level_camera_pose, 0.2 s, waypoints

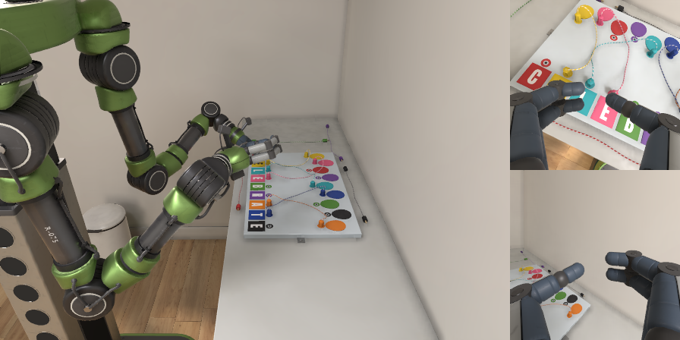R 35 383 810, 84 -13 53, 47 -32 -82, 25, tips 0 -22 129, 12 21 130, -12 21 131. L -6 656 1287, 68 71 20, 34 -6 -94, 25, tips 0 22 130, 12 -20 130, -12 -20 131. Base. Camera 1629, -1 50 87, 100 3 0
R509596452584487553547468418025t500500500i500500500m500500500 L498664572568571520534494406025t500500500i500500500m500500500 B500500500

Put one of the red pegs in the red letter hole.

R509596452583487553547468418025 L493664554547586520558487420026t500499500i500500501
